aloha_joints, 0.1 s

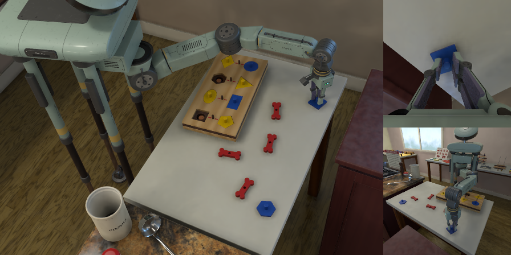R joints -31 101 95 47 -101 -94 -49, 902 86 30, 0 0 -100, -55 84 0, 21. Torso joints 618. Base. Camera 850 -1255 1501, -22 59 -78, 97 22 -10
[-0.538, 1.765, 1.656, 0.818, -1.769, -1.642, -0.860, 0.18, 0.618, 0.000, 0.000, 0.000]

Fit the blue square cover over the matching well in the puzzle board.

[-0.539, 1.765, 1.656, 0.821, -1.769, -1.642, -0.862, 0.07, 0.618, 0.000, 0.000, 0.000]
